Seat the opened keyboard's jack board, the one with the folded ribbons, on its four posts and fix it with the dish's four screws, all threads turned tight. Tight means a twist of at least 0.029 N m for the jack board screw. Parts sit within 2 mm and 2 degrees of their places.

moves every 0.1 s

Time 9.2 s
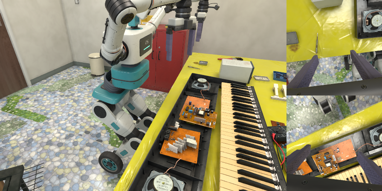C530 R544562456503600499586498550128e481506414 L598564568500600499464499407088e546509621

R496508460501551497500e474504489 L527513533501500500460
R496508461501551497500e479511484 L527513533501500499460
R496508461502550497500e485518480 L527513532501500499460
R496508461502550497500e485518482 L527513532500500500460
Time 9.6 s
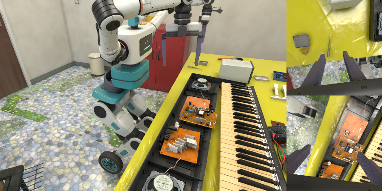C530 R542565438506600498597493475128e471511406 L610570582500600500464500407047e549515624

R496508461502550497500e485518484 L527513533500500500460
R496508461502550497500e485518486 L527513533501500499475
R496508461503550497500e486520487 L525514530
R496507460504550496500e486519488 L523517528
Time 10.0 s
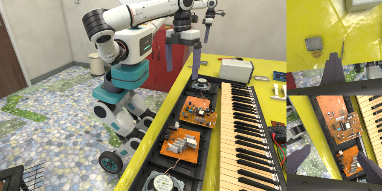C530 R540569421509600497551493414128e465519400 L621576596499600500464500407000e553520625

R496507461504550496500e486517490 L520520524
R496509461504548496500e488519490 L517524520
R496513461504541497500 L515526518
R496518461503532498500 L513527516
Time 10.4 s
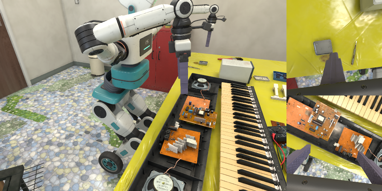C530 R539572405512599496489498401128e459528395 L628585605499600500464500407000e556525625

R496525462501518499500 L513528515
R497531463 L513527515
R496534463e493526492 L512525514
R496533464e494522494 L511522513
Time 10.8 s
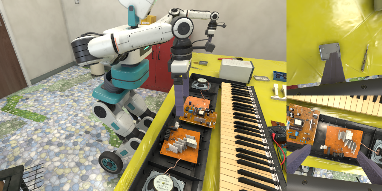C530 R537586386513599496467500406128e456537392 L634599613500600500464500407000e560530624

R497526472 L508516509
R498516482 L505510506
R499508491 L502505503
hold
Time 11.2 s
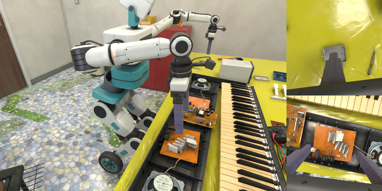C530 R536594378513599496467500406128e454541391 L637604616500600500464500407000e562533623

hold
hold
hold
R497504504500501501464
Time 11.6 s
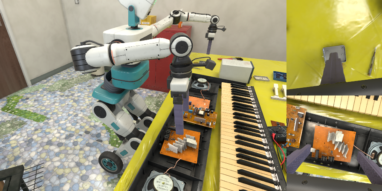C530 R536594377513599495467500406128e454541391 L637604616500600500464500407000e562533623

R493510509501501502500
R488519515502500504500e496511498
R484525519503500506500
R483527520503501507500
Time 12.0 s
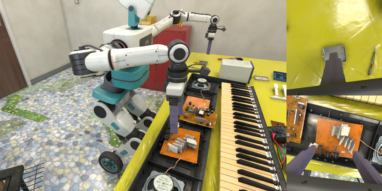C530 R531602383507600498466500406093e452545390 L636604616500600500464500407000e562533623

R485527518503501506500
R490525512502500504500
R495522505
R499519502
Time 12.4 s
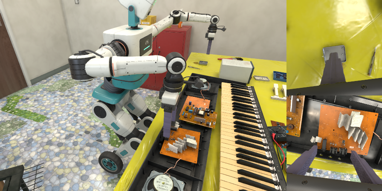C530 R527613389501600500466500406092e451548390 L636604616500600500464500407000e562533623

R500517501
R500511500
R500506499
hold
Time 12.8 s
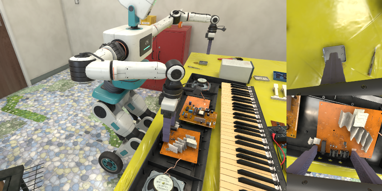C530 R527618389501600500466500406092e451549390 L636604616500600500464500407000e562533623

hold
hold
R500501500
R500502500
R500503500
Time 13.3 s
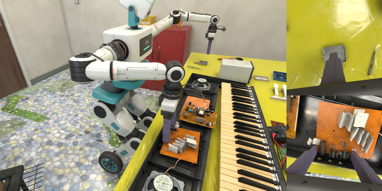C530 R527619389501600500466500406092e451550390 L636604616500600500464500407000e562533623

R500504501
R500504501
R500502500
R500501500
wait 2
R500499500500500500495
